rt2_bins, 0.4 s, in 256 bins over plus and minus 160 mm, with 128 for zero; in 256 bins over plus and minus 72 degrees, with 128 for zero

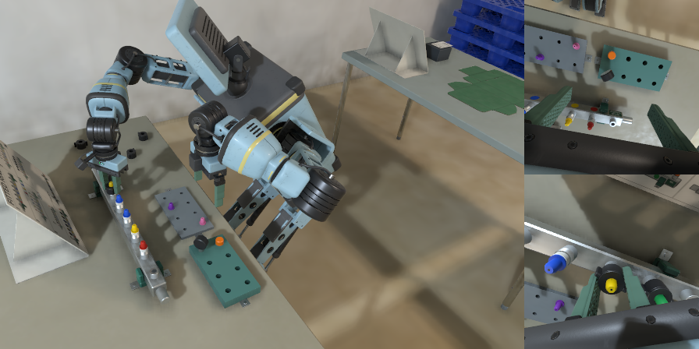R 559 -17 100, 0 0 -100, 57 -82 0, 33. L 381 290 257, 0 1 -100, 0 100 1, 110. Base. Camera 783 1100 994, -46 -65 -60, -85 52 8

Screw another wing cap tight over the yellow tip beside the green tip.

0 128 128 128 127 128 45 194 128 128 128 128 128 128 0 128 128 128
